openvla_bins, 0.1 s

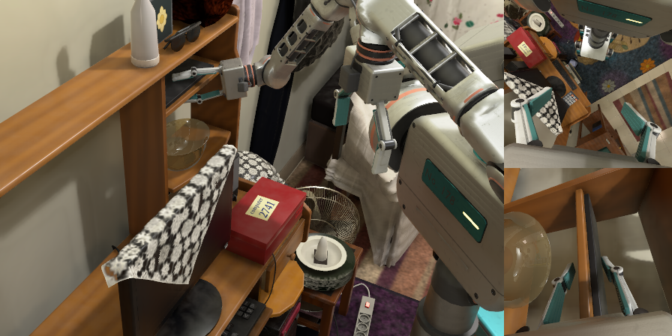R -197 -221 1768, -98 18 -5, -12 -78 -61, 61. L 190 -37 1137, -5 81 59, 32 57 -75, 144. Camera 1307, 5 -81 -59

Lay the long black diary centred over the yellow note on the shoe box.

128 129 128 128 128 128 108 128 128 128 128 128 128 255
